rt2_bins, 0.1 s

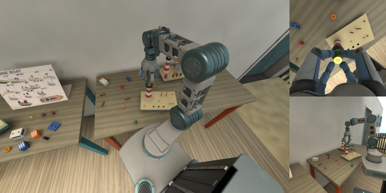R 395 -197 257, 0 1 -100, -93 37 0, 34, tips 0 -27 158, 27 0 157, 0 26 157, -27 0 157. Base. Head -35 54. Camera 0 121 754, 48 -34 -81, -58 -82 0

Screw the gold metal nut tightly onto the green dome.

0 128 128 128 128 128 128 216 128 129 128 128 128 128 128 128 128 128 128 128 128 128 128 128 128
